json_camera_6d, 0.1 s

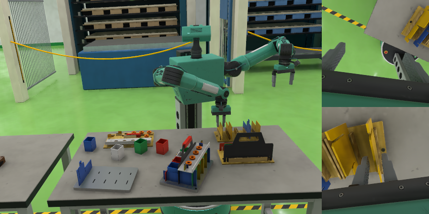R 367 110 1754, 5 94 35, -100 4 3, 24. L 746 -143 1752, 5 94 34, -97 13 -22, 110. Base. Camera 815, -5 -94 -34
{"right": {"position": [0.367, 0.110, 1.754], "rotation": [-0.014, 0.348, -0.937, -0.999, 0.041, 0.030], "gripper": 0.024}, "left": {"position": [0.746, -0.143, 1.752], "rotation": [0.246, 0.323, -0.914, -0.968, 0.129, -0.215], "gripper": 0.110}, "base": [0.000, 0.000, 0.000]}

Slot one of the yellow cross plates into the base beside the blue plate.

{"right": {"position": [0.367, 0.110, 1.754], "rotation": [-0.014, 0.348, -0.938, -0.999, 0.042, 0.030], "gripper": 0.000}, "left": {"position": [0.746, -0.143, 1.752], "rotation": [0.246, 0.322, -0.914, -0.968, 0.130, -0.215], "gripper": 0.110}, "base": [0.000, 0.000, 0.000]}
